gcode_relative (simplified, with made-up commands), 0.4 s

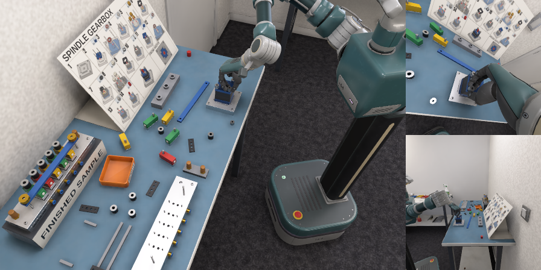R 475 -114 104, -1 2 -100, 73 -68 -2, 7, tips 14 34 124, 24 57 125, 6 56 124, -9 41 57, -21 41 52. Base. Camera 713 699 915, -11 -60 -79, -99 17 0

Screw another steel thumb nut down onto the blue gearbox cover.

G91 G1 X1.4 Y-0.1 Z0.8 A-1.2 B0.1 C-47.0 S0.0
M100 (ring) -0.9 0.7 -0.7
